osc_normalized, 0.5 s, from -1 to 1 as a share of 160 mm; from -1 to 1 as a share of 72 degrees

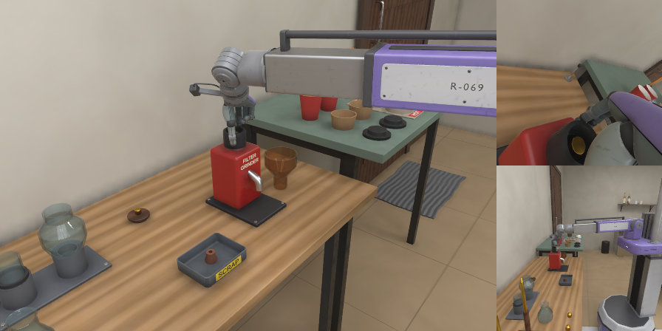R 763 -102 205, -2 0 -100, 42 -91 -1, 66, tips 15 7 122, 24 88 123, 7 88 123, -9 29 74, -18 31 66. Base. Camera 241 734 620, 45 -77 -46, -87 -49 -3

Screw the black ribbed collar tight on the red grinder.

[-0.003, -0.001, 0.004, 0.004, 0.000, 0.826, -0.42, 0.000, 0.000, 0.000, 0.000, 0.000, 0.000, 0.000, 0.000, 0.000, 0.002, 0.014, 0.030, -0.005, 0.007, 0.012, 0.000, 0.000, 0.000]
